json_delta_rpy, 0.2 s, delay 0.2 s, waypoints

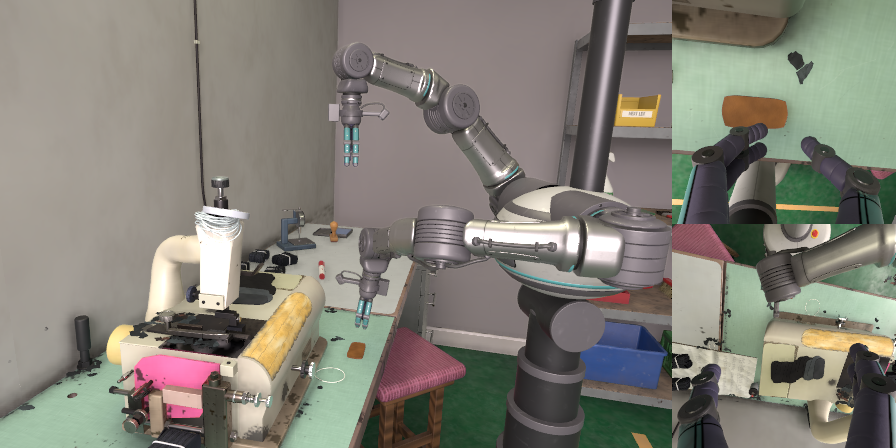R 377 -106 393, 0 0 -100, 0 100 0, 83, tips 0 -50 96, 8 49 97, -8 49 97. L 338 -126 59, 12 -10 -99, -22 -97 7, 22, tips 0 17 96, 8 -16 97, -8 -16 97. Camera 425 767 466, -3 -97 -22, -100 2 2

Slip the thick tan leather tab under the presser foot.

{"right": {"position": {"x": 0.0, "y": 0.1, "z": 0.0}}, "left": {"position": {"x": 1.6, "y": -1.9, "z": -18.3}, "rotation": {"roll": 0.0, "pitch": -0.1, "yaw": 0.0}, "thumb": {"thumb_x": 0.0, "thumb_y": 0.1, "thumb_z": 0.0}, "index": {"index_x": 0.0, "index_y": 0.1, "index_z": -0.1}, "middle": {"middle_x": 0.0, "middle_y": 0.7, "middle_z": 0.0}}}
